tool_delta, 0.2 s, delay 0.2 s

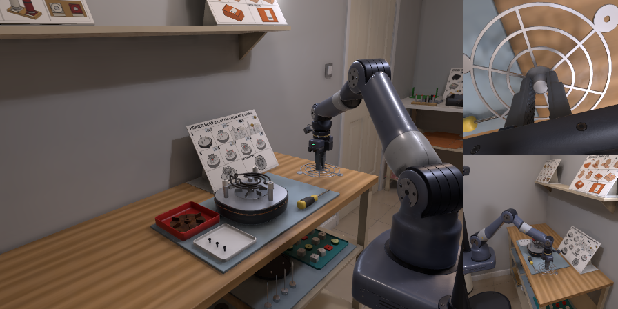R 336 487 1266, 0 100 0, 71 0 71, 17. Base. Camera 571, -2 31 95, 100 5 0

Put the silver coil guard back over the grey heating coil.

R519410459500501500483 B500500500
